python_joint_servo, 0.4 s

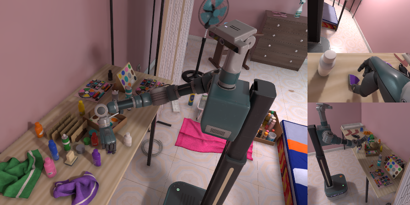R joints 60 -7 -61 38 84 -89 -99, 528 141 35, 0 -1 -100, -72 69 0, 27, tips 15 18 124, 15 76 125, 7 44 74, -10 40 66, -21 39 60. Torso joints 699. Base. Camera 124 842 988, 21 -76 -61, -94 -33 9
arm.servo_j([1.046, -0.119, -1.067, 0.657, 1.458, -1.562, -1.730])
arm.gripper.move(0.027)
arm.move_thumb(0.015, 0.018, 0.124)
arm.move_index(0.015, 0.076, 0.125)
arm.move_middle(0.007, 0.044, 0.074)
arm.move_ring(-0.010, 0.040, 0.066)
arm.move_little(-0.021, 0.039, 0.060)
torso.move(0.699)
base.move(0.000, 0.000, 0.000)

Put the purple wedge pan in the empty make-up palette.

arm.servo_j([1.068, -0.144, -1.083, 0.573, 1.470, -1.571, -1.818])
